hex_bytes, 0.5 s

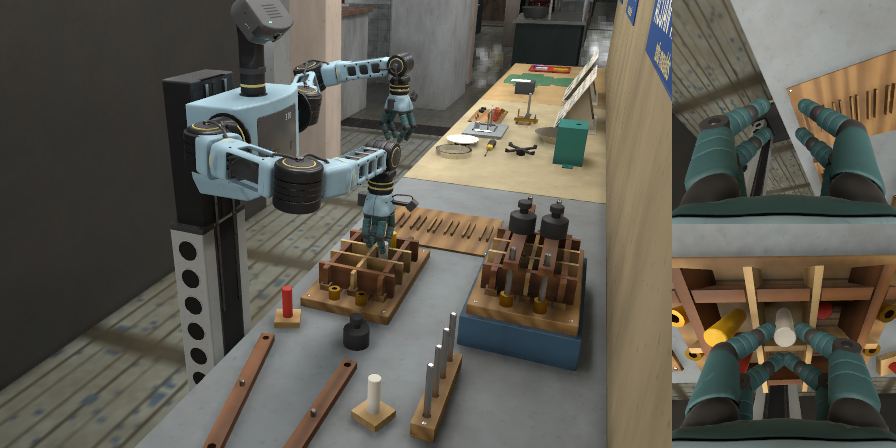R 102 600 1281, -2 100 -2, -39 -2 -92, 14, tips 19 -14 130, 19 16 131, -19 5 128, -19 -5 128. L 195 476 1818, 0 100 1, 73 0 -68, 28, tips 18 22 131, 19 -22 131, -19 -22 131, -19 21 131. Base. Camera 693, 0 39 92, 100 0 0

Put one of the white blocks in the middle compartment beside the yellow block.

7FF800807800800800A967FC656877800A188CC8009D98BC80062E8BD800800800800800800BF8800800800800800800800800800800800800800800800
